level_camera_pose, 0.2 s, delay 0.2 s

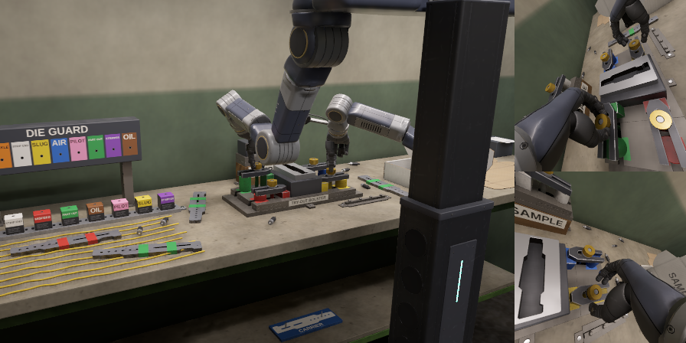R 250 404 1518, 0 100 0, 17 0 99, 45, tips 15 17 124, 24 77 125, 6 79 125, -10 41 60, -22 40 55. L 4 397 1508, 0 100 0, -64 0 -77, 23, tips 15 -25 124, 24 -62 126, 6 -65 125, -10 -41 66, -21 -39 59. Base. Camera 518, 0 27 96, 100 -1 0
R562601629500600500517500599045t500500500i500500500m500500500r500500500l500500500 L501599627500600500436500423023t500500500i500500500m500500500r500500500l500500500 B500500500

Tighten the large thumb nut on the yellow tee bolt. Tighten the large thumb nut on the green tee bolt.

R562598629500600500516500599042t501500501i500499501m500497500r500499505l500500503 L501599627500600499406500467005t501469489i497515494m499514494r500500496l501499496
